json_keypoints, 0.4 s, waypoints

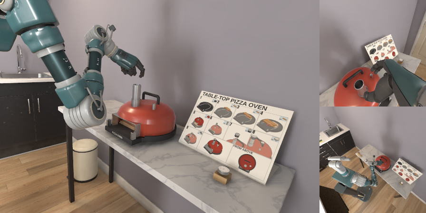R 500 -227 1196, 66 13 -74, 19 -98 -1, 62, tips 15 8 125, 24 85 125, 7 85 125, -10 40 66, -22 39 60. Base. Camera -251 -688 1284, 89 37 -26, 40 -91 9
{"arm": {"points": [421.0, -242.5, 1285.1, 492.6, -186.3, 1196.8, 507.9, -267.0, 1196.1], "thumb": [14.8, 7.8, 124.5], "index": [24.0, 85.1, 125.2], "middle": [6.7, 84.9, 125.3], "ring": [-9.8, 39.9, 65.9], "little": [-21.5, 39.0, 59.6]}, "base": [0.0, 0.0, 0.000]}

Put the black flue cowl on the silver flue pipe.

{"arm": {"points": [458.4, -156.4, 1245.8, 498.6, -74.0, 1155.7, 550.0, -150.4, 1155.8], "thumb": [14.8, 2.8, 124.5], "index": [24.0, 90.1, 125.2], "middle": [6.7, 90.9, 125.3], "ring": [-9.8, 40.0, 65.9], "little": [-20.9, 39.1, 58.9]}}
